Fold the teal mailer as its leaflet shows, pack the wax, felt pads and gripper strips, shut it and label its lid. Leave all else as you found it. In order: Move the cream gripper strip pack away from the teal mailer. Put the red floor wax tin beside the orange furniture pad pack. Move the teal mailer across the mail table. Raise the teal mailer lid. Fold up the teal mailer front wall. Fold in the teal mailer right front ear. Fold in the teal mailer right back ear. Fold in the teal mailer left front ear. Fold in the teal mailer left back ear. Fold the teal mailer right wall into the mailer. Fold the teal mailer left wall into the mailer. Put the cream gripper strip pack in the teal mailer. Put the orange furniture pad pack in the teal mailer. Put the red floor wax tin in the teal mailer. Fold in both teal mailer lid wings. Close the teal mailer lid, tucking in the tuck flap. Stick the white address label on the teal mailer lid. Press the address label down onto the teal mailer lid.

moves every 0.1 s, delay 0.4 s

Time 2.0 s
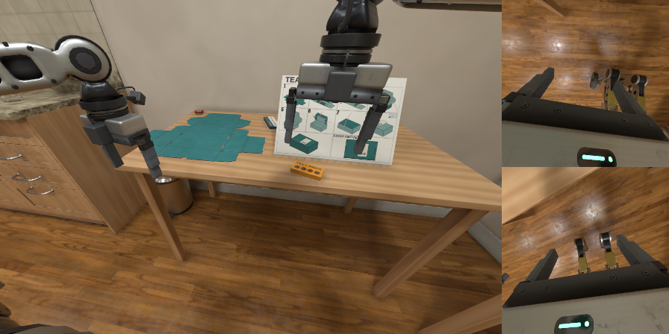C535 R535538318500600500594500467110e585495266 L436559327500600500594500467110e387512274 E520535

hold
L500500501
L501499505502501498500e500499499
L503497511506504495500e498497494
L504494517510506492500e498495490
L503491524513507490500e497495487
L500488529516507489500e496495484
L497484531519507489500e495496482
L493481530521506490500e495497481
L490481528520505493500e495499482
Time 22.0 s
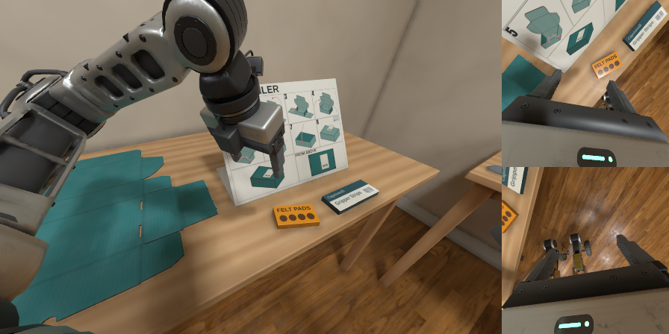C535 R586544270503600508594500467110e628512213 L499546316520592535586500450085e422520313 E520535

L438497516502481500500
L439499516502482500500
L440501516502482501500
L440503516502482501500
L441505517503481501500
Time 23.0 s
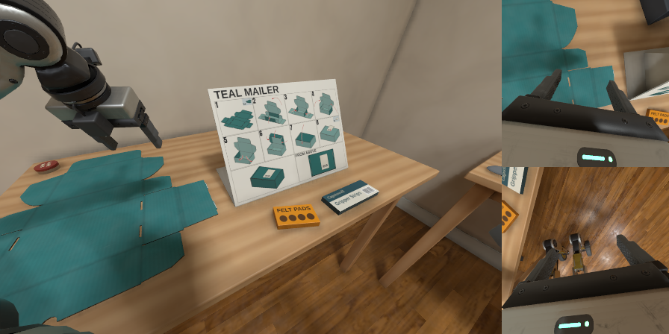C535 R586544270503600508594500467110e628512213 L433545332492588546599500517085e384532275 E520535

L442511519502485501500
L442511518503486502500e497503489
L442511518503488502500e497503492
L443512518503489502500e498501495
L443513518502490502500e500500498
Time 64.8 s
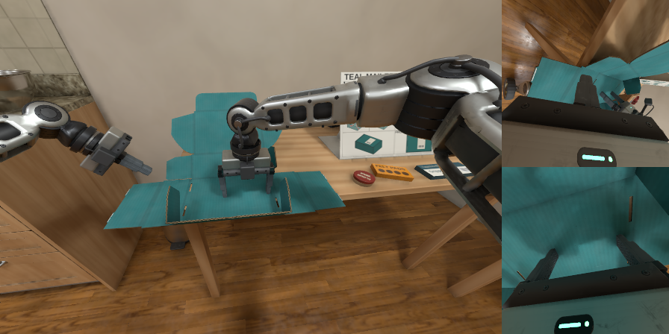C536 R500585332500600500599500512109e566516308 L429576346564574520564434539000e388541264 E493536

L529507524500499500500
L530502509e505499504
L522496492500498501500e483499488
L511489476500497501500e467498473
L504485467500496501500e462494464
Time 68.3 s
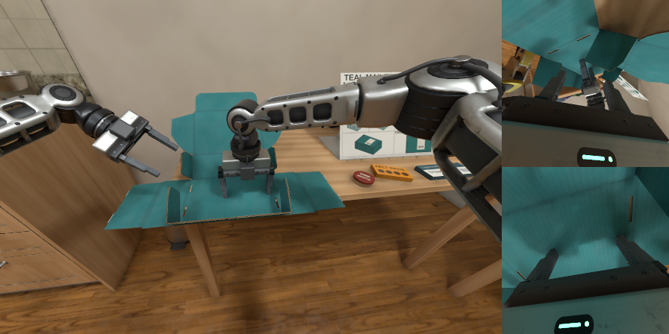C536 R500586332500600501599500512109e566516308 L451559334581558499525467591070e389537266 E493536

L519502509480486486500e503528498
L513502507487491490500e502517498
L506501504494495495500e500508497
hold
hold
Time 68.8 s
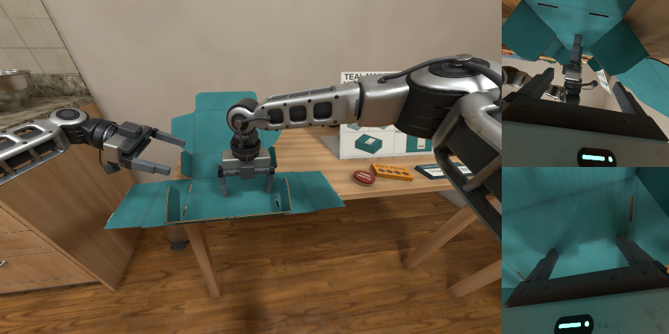C536 R500585332500600500599500512109e566516308 L459557338594533507491503600110e389547264 E493536

hold
L501507499498500500500
L501512497496500499500
L502510491498500499500e498511494
L502505485501501501500
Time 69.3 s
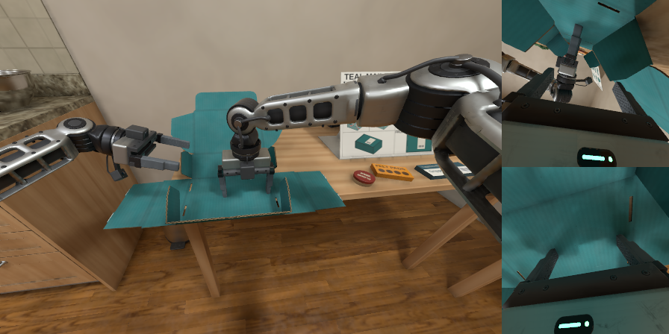C536 R500585332500600500599500512109e566516308 L461557338595529510487508599110e389549264 E493536

L502506481501501501500
L502506481500500501500
L502507482498500500500
L502507483
L502508487500501501500
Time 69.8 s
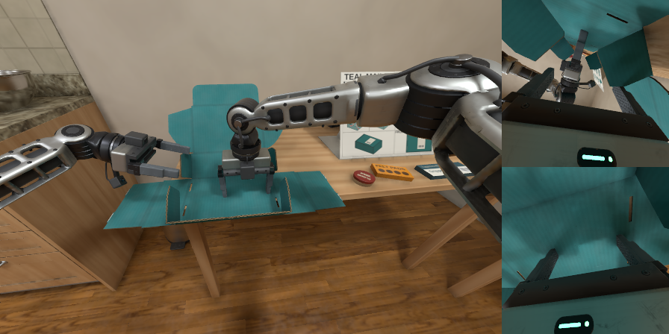C536 R500585332500600501599500512109e566516308 L462560332595529510487508599110e387552259 E493536

R501505500 L502509492503501502489
R501485501 L501509498
R503460500500500500481 L500510502500500501475
R509443499 L499513503
R518444496502500500460 L500512504501500501476
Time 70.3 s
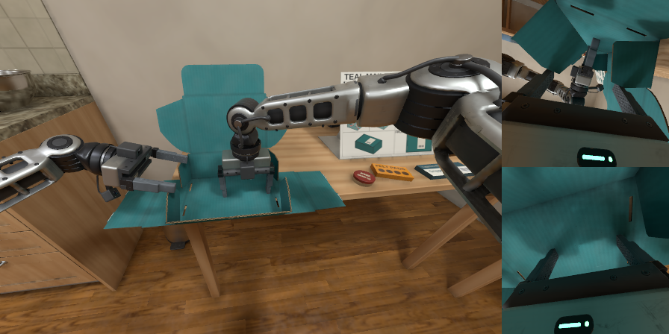C536 R500585332500600500599500512109e566516308 L463562325595529511487506599099e383552252 E493536

R530457495504500501500e532477483 L500516504503501503500
R541471493505501502476e545484480 L501514504506501503489
R550487494505504507500e559499477 L501514501
R552499495504508514483e570513470 L501510500502500502500
R553508496504512520500e575524459
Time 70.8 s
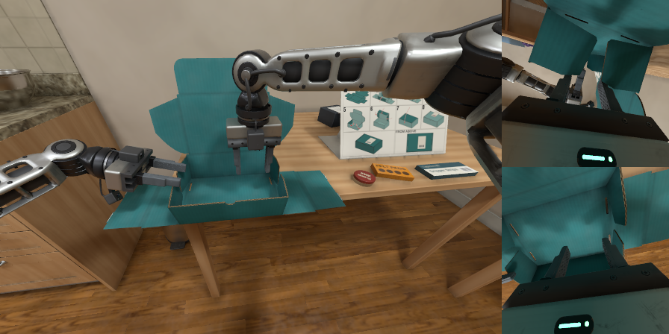C536 R508561331499600504599500512056e575505302 L462564327595529511487504599049e384553253 E493536

R553510497504514524489e574535448
R553511497503516527500e568542437
R554513498503517529493e556548429
R553516498503515527500
R551519497502513523500
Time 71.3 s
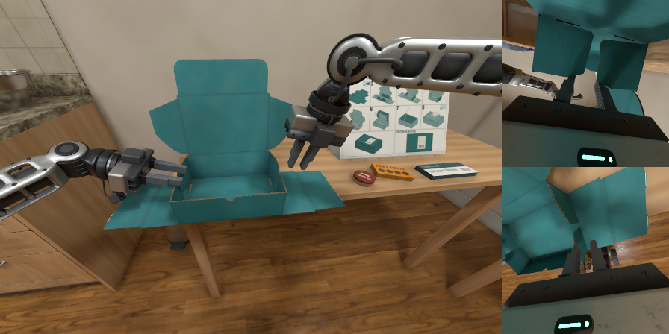C536 R535560328472595515596528497007e612513284 L462566327595529513487499599036e384554253 E493536

R544525496501509515500
R537533495500505507500
R525543495
R514551496
R500549497500500500500
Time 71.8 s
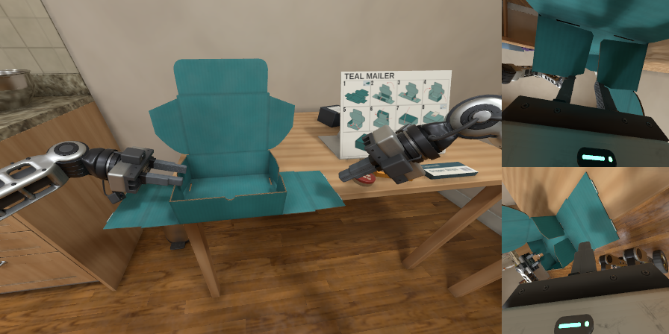C536 R562569327440574529571567478000e632535249 L462566327595529513487499599037e384554253 E493536

R488540497
R486526498
R492513500
R497504500
hold
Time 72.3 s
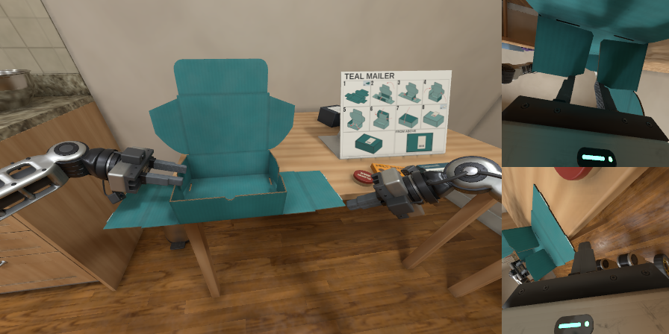C536 R567593324438573530569568477000e633538245 L462566327595529513487499599036e384554253 E493536

hold
R500500501
hold
R498499501 L500510499498501502500
R492494500 L500510499495501501500
R488485500499499500500 L500510498493500499497
R488471500498498499500 L500511498492500499500
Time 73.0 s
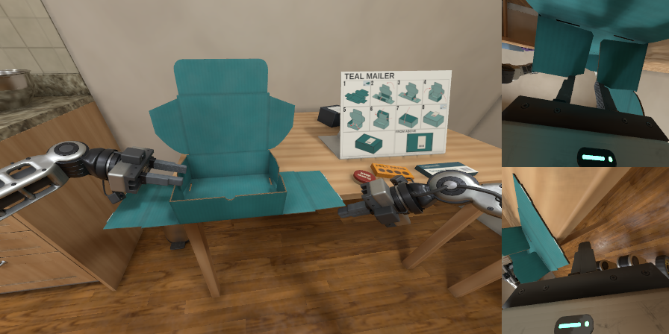C536 R565596324438573530569568477000e633537247 L462566327595529513487499599036e384554253 E493536

R489460500497497499500 L499511498491500499497
R487457499497496498500 L499510498491500499500
R483459499498494497500 L500510499492501500500
R479462499499492496500 L501510499495501501500
R475465498500491496500e493484524
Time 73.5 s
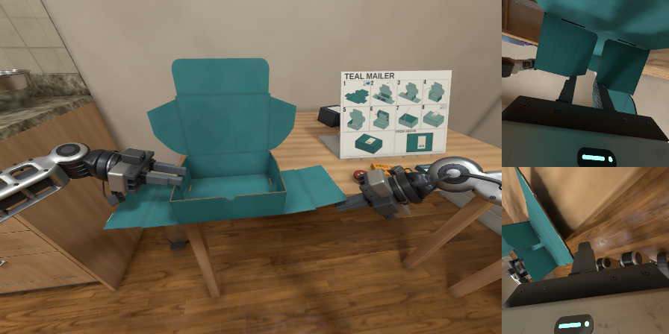C536 R560584324439574527571567477000e632536249 L462566327596527510486510599030e384554253 E493536

R472468498500491497500e491480526
R469472497500490497500
R465476497500489497500
R464481497500488497514
R469490497500484499500
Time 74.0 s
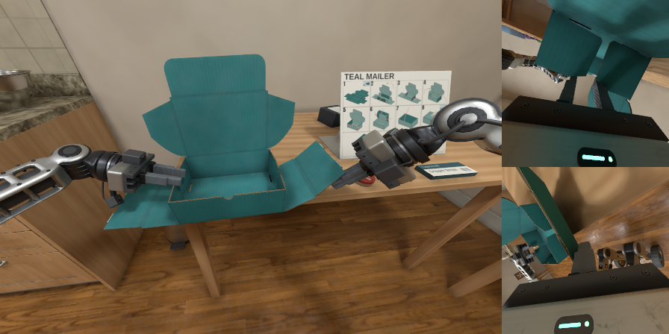C536 R548565322440578517577562487000e629530260 L462567326596526509487516598030e384554254 E493536

R475500498499482501540
R480510498498487503500
R481515499497494504537e491499513
R480517498497497501500
R479515499497497496500
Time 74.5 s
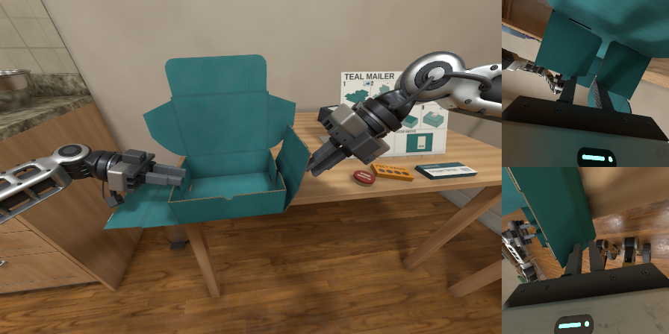C536 R532557320441581501580559507043e621521275 L462566326596526508487516598030e384554254 E493536

R477514498496497488500
R478513498495496482488
R482514499494496476500 L500509500499500501500
R489519500492496473496e448477532
R496524500490496472500e446484529
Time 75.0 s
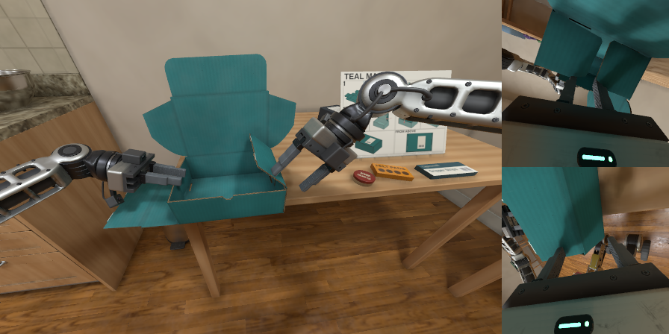C536 R521564319445583492582556511080e612517285 L462566326596526508487516598030e384554254 E493536

R501526501487496474489e449495525
R505527501484497477500
R507524501484499482480
R509513502490500490500
R506504502497500497479
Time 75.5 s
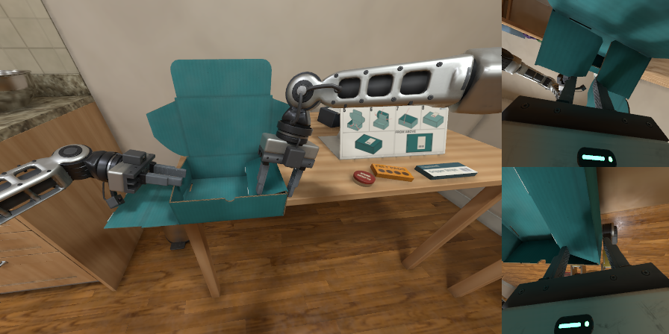C536 R517574318489596474598515513053e586509301 L462566326596526509487516598030e385554254 E493536

R508499503500500500500
R509498503500500499490
R506500502501500498490
R503500502501500498491
R502500501500500499491 L500509500
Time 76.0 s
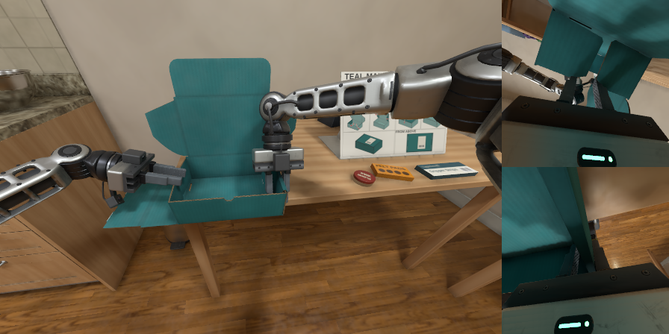C536 R520579319504591459599502513021e578512305 L462566326596526509487516598030e384554254 E493536

R501500501500500499493
R500500501500500499493
R499500501500499499495
R499500501500499500495
hold
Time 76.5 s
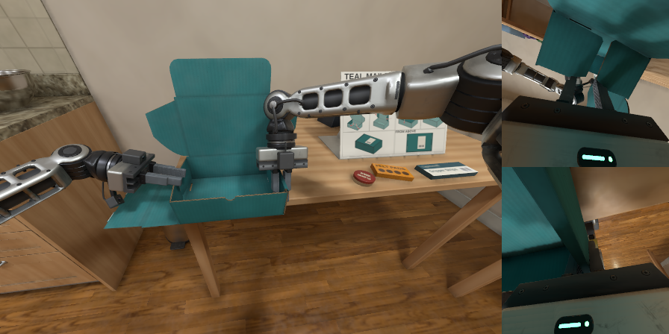C536 R522579319504591459599501513012e579512305 L462566326596526509487516598030e384554254 E493536

R498502501500500500497
R498509501
R498516501
R499521501500500500508
R499524500500500501508
R499519499
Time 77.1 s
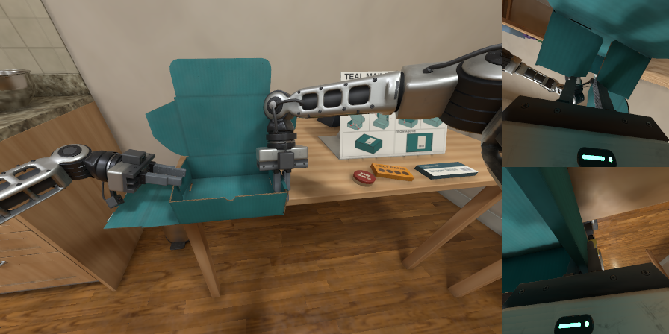C536 R522579319505591459599500513009e578512305 L462566326596526509487516598030e384554254 E493536

R499518497e495508504
hold
hold
R500513495493500500490 L503508501
R500511495493500499504 L504505500500501502500
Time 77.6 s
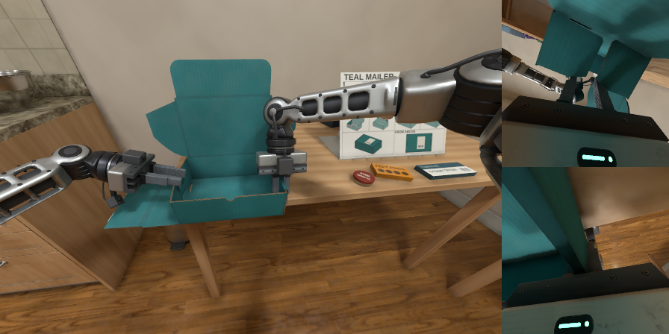C536 R522582321505594465599500513010e579513305 L462566327596526509487516598030e384555254 E493536

R501509495 L497497498503502504500
R501507495493501500500 L487490495507504507495
L477491489513506510500
L470499485518507513487
L464506480523509516500
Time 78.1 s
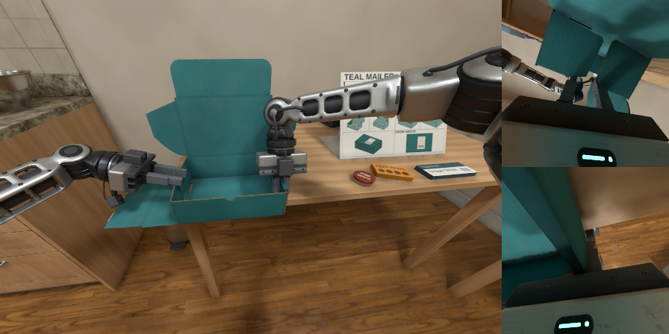C536 R522582321505594466599500513009e579512305 L462566326596527509487515598031e384554254 E493536

L461509477526510518488
L458512476527511519500
L457514477527511520500
L457515481527511519500
L458517485526511518500
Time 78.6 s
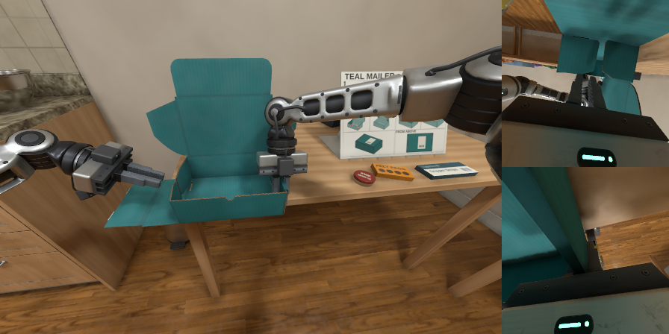C536 R522582320504594466599500512009e580512304 L448565318588547509499483598000e378547242 E493536

L458522489526510518500
L460527491526510518500
L470534495526510519500
L485538499524510518500
L503541502519508514500
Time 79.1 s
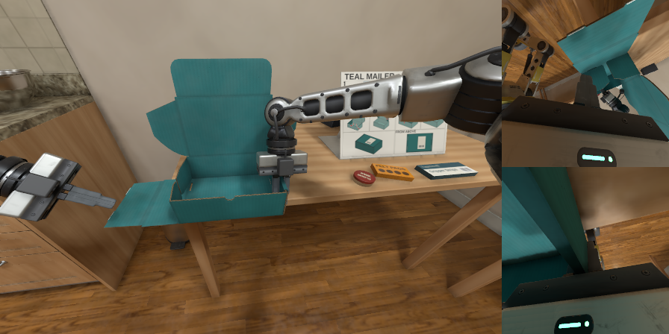C536 R522582320504594466599500512009e580512304 L427572308572566521527446579000e375540226 E493536

L515538503513505509500
L518519503506502504500
L515496503501501501500
L512474503499501500500
L511462502497502500500
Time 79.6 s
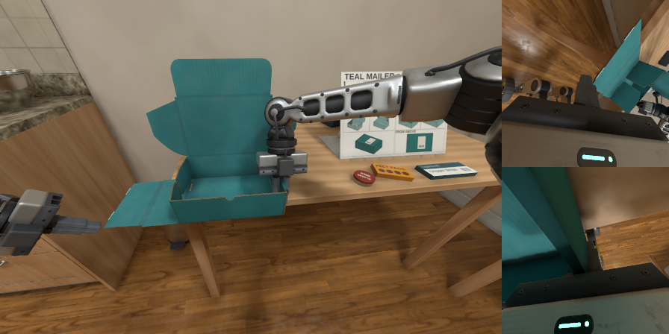C536 R522582320504594466599500512009e580512304 L415590305554573541558432544000e375534213 E493536

L512457502497504501500
L516459502497506502500
L520462502498507503500
L523465503498508504500e499510527
L527468504499509504500e502508535
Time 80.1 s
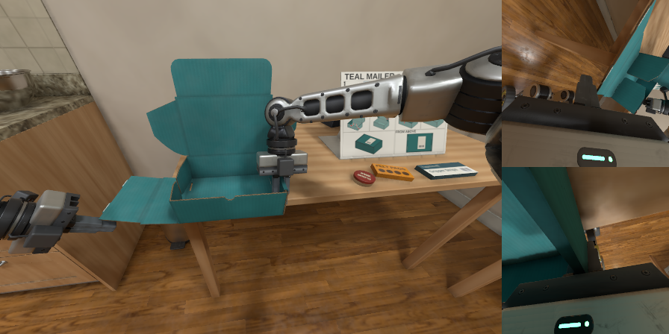C536 R522582320503594466599501512009e580512304 L423583306553574541563433539000e374535216 E493536

L530471505499510504500e504508539
L534475505499511503500e507506543
R502507495 L536479505499512502514
L532489505500516501500
L526499505500519500540
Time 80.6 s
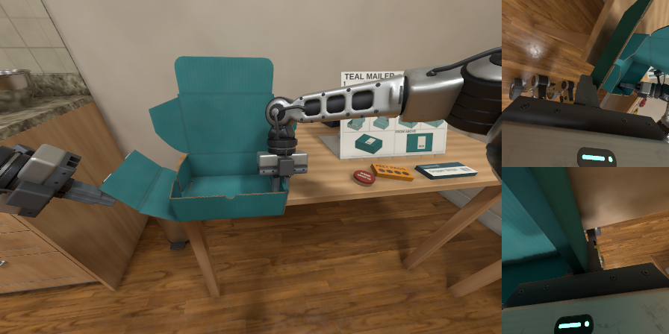C536 R522582320503594466599501511009e580512304 L435563308553579531572439532000e375539231 E493536

L522508505499514497538
L520513504498507495540
L519516503497503498529
L520516502496502502500
L522514503494502509500
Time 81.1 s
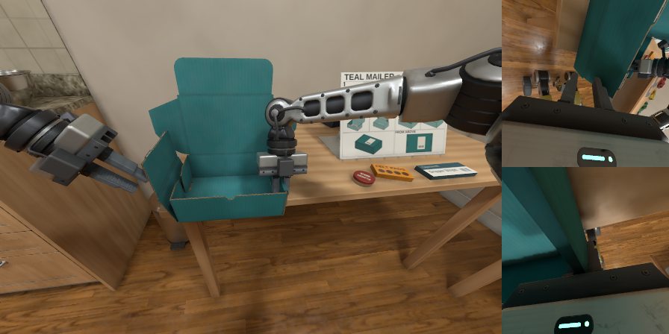C536 R522583320503594466599501512009e580513304 L451557310557581515580441511051e381543250 E493536

L523512504492503515487
L519514503490504521500
L512519502487505525490
L505523501484505525500
L500526500482504523490e534488531
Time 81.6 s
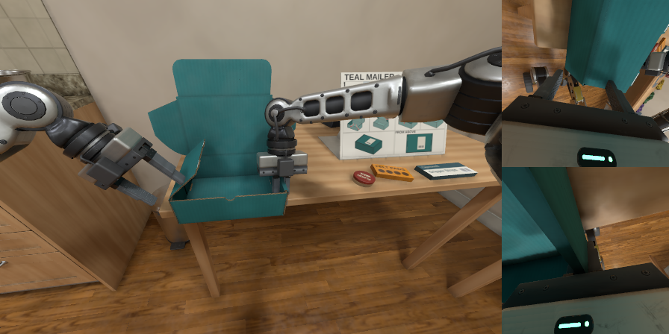C536 R522583320504594466599500512009e580513304 L462565311554584504583446510080e388545263 E493536

L495527500480503520500e529482524
L494526500479502516480e526485519
L491514501487500509500e514490510
L495505501495500502490e502494502
Re496506503 L492500500500500500490e494493496
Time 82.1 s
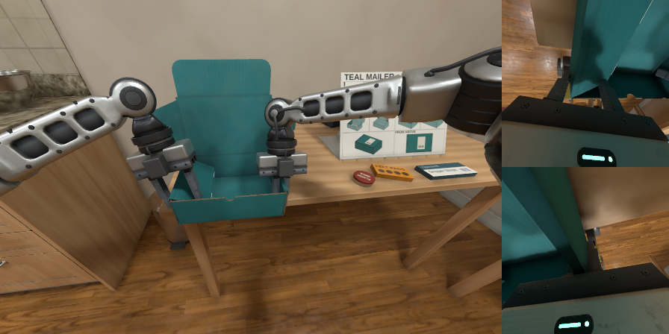C536 R522583320504594466599500512009e580513304 L466575312515596475599487511053e405538282 E493536

R501507495493500499500 L492498500500500500490e494493496
L493499500500500501490e497495498
L495500500500499501490
L496500500500499502490
L497500501499500502491
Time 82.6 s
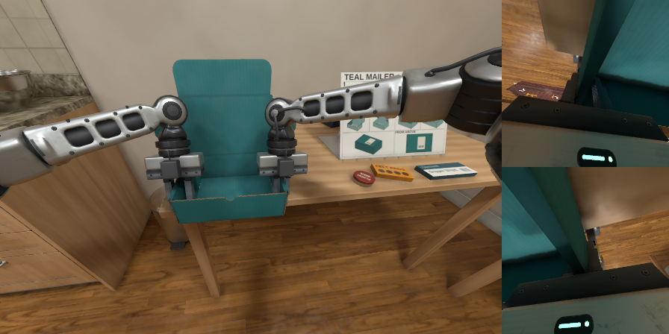C536 R521582320503594465599501512009e580512304 L463579312506591460599499511025e408533284 E493536

L498500501499500502492
L499501501500499501493
L501501501500499501495
R502507496 L501501501500500500495
L501501501500500500495
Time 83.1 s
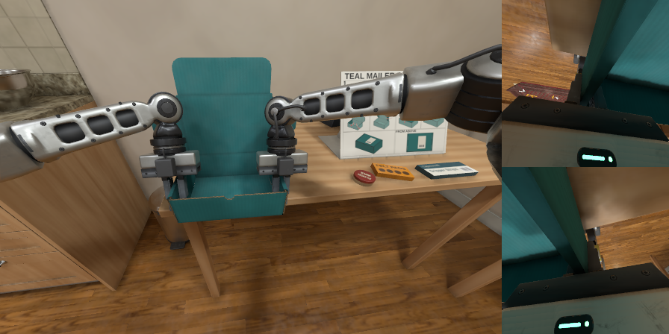C536 R521582320503594465599501511009e580512304 L461578312505591459599499511012e407532283 E493536

L501502501500500500497
L501508501e499497499
L501516501e499496499
L501521501500500500508e500501500
L501524501500499499508
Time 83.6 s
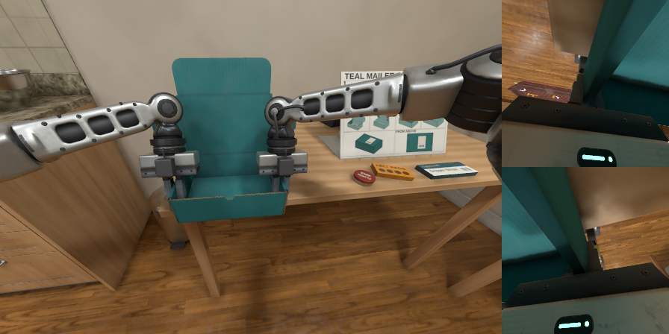C536 R522582320504594465599500511009e580512304 L461578312504591459599500511009e408532283 E493536

L501519500
L501519498
hold
hold
hold
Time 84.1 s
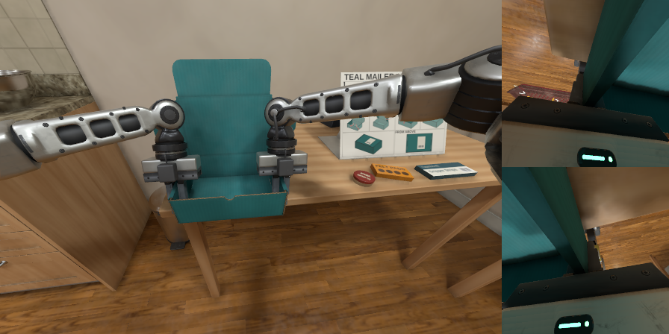C536 R521582321504594465599500511009e579512305 L461582313504593463599500511010e407531283 E493536

R501503495 L501507496492500499504
R500499497493501499500 L500500499
R497498510493500499500 L496498511
R493500525495499499500 L493500524494498499500
R491503531497498499500 L491503528
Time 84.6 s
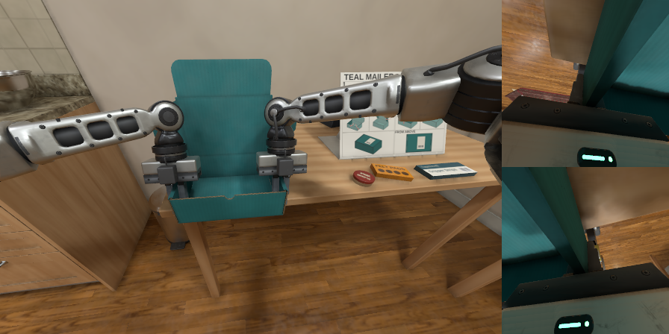C536 R521582321504594465599500511009e579512305 L461582313504594466599500511010e406531283 E493536

R491503527498498500500 L491504525497498500500
R493504522498498500500 L493504519497498500500
R495503517 L495504514
R497503510 L497504509
R499503506498500500525 L498503506497499500525
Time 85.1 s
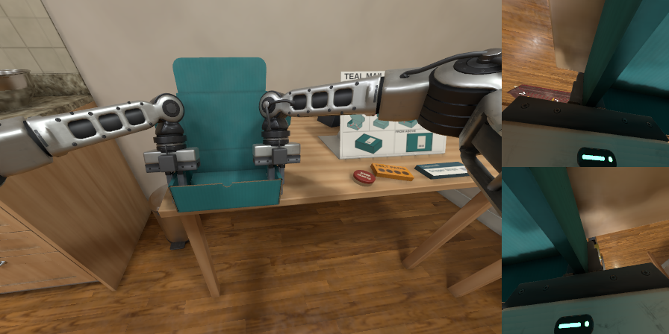C536 R518581330505592461599500512009e570516308 L458581322505592462599500512009e412531286 E493536

R499502503 L499502503
R499496501500500500516 L500496501499500500516
R499479503508499501500e507479494 L500479503508500501500e493484494
R500460506517500502503 L499460506517500502504e484472488
R500450507522500502500 L499451507522500502500e482469485
